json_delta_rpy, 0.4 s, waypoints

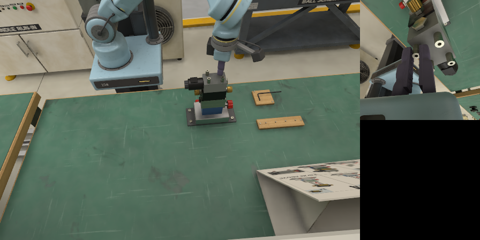R 412 413 216, 0 0 -100, 94 -35 0, 9. Base. Camera 873 287 654, -56 -1 -83, 6 100 -5

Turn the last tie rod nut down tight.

{"arm": {"position": {"x": -2.0, "y": -3.8, "z": -2.1}, "rotation": {"roll": 0.0, "pitch": 0.1, "yaw": -47.3}, "grip": 0.00}, "base": {"forward": 0.0, "left": 0.2, "turn_left": 0.0}}
